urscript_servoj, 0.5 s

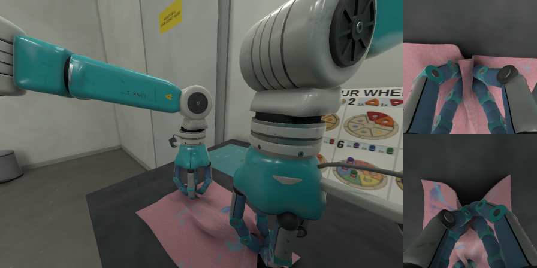R joints 95 40 -93 130 87 -70 33, 288 -94 66, -2 -1 -100, 25 97 -1, 0, tips 0 -2 124, 7 0 124, 0 11 123, -12 0 119. L joints 86 17 -84 74 -91 79 66, 457 -5 15, -4 1 -100, 99 -12 -4, 12, tips 0 13 123, 15 0 124, 0 -12 124, -13 0 124. Torso joints 401. Base. Camera 171 -6 241, 96 -6 -27, -7 -100 0
servoj([1.6614, 0.6978, -1.6256, 2.2612, 1.5121, -1.2282, 0.5686]) # right
rq_move(255) # right
set_thumb([0.000, -0.002, 0.124]) # right
set_index([0.007, 0.000, 0.124]) # right
set_middle([0.000, 0.011, 0.123]) # right
set_ring([-0.012, 0.000, 0.119]) # right
servoj([1.4944, 0.2953, -1.4694, 1.2885, -1.5887, 1.3707, 1.1560]) # left
rq_move(231) # left
set_thumb([0.000, 0.013, 0.123]) # left
set_index([0.015, 0.000, 0.124]) # left
set_middle([0.000, -0.012, 0.124]) # left
set_ring([-0.013, 0.000, 0.124]) # left
set_torso([0.401])
set_base([0.000, 0.000, 0.0000])

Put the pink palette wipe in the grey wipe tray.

set_thumb([0.000, 0.017, 0.111]) # right
set_index([-0.018, 0.000, 0.106]) # right
set_middle([0.000, -0.013, 0.107]) # right
set_ring([0.001, 0.000, 0.111]) # right
servoj([1.4968, 0.2850, -1.4665, 1.2524, -1.5839, 1.3731, 1.1302]) # left
rq_move(255) # left
set_thumb([0.000, 0.003, 0.123]) # left
set_index([0.004, 0.000, 0.123]) # left
set_middle([0.000, -0.008, 0.124]) # left
set_ring([-0.003, 0.000, 0.124]) # left
set_base([0.000, 0.000, -0.0001])
